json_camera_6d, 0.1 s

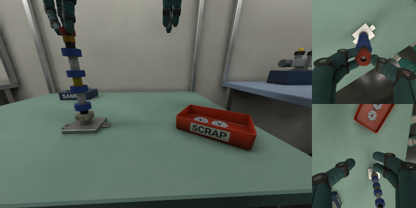R 36 -211 290, -1 95 31, -2 31 -95, 31, tips 0 -25 145, 12 24 147, -12 23 147. L -201 -173 252, 1 95 31, 78 19 -60, 17, tips 0 18 145, 12 -16 146, -12 -15 146. Base. Head -19 18. Camera 164, 0 -95 -30
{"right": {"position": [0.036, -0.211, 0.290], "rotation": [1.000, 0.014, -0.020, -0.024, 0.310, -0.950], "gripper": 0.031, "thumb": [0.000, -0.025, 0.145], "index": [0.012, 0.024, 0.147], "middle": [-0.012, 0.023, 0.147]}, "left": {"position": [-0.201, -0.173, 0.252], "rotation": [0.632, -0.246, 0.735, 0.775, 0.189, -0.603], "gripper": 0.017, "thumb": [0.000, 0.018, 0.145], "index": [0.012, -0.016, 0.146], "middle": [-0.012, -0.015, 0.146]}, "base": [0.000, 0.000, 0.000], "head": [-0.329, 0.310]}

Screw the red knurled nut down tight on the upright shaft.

{"right": {"position": [0.035, -0.211, 0.290], "rotation": [1.000, 0.014, -0.020, -0.024, 0.310, -0.950], "gripper": 0.031, "thumb": [0.000, -0.025, 0.145], "index": [0.012, 0.024, 0.147], "middle": [-0.012, 0.024, 0.147]}, "left": {"position": [-0.202, -0.174, 0.252], "rotation": [0.835, -0.183, 0.518, 0.549, 0.257, -0.795], "gripper": 0.001, "thumb": [0.000, -0.018, 0.123], "index": [0.012, 0.014, 0.131], "middle": [-0.012, 0.012, 0.132]}, "base": [0.000, 0.000, 0.000], "head": [-0.326, 0.309]}
